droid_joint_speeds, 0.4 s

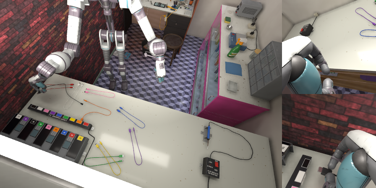R joints 47 9 -5 83 -32 -114 100, 776 -395 181, 31 -9 -95, -35 -94 -2, 2, tips 24 41 133, 27 72 135, 9 56 78. L joints 24 31 11 113 21 -97 18, 621 482 201, 0 1 -100, -94 -34 -1, 2, tips 24 -42 133, 27 -75 135, 9 -54 93. Torso joints 567. Base. Camera 1285 329 1102, -50 2 -86, -4 100 5

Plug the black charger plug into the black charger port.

[-0.04, 0.13, 0.12, -0.46, 0.15, 0.16, -0.12, 1.00, 0.000, 0.000, 0.000, 0.000, 0.000, 0.000, 0.000, 0.000, 0.000, 0.01, 0.00, 0.00, 0.00, 0.00, 0.00, 0.00, 0.98, 0.000, 0.000, 0.000, 0.000, 0.000, 0.000, 0.000, 0.000, 0.000, -0.001, 0.000, 0.000, 0.000]
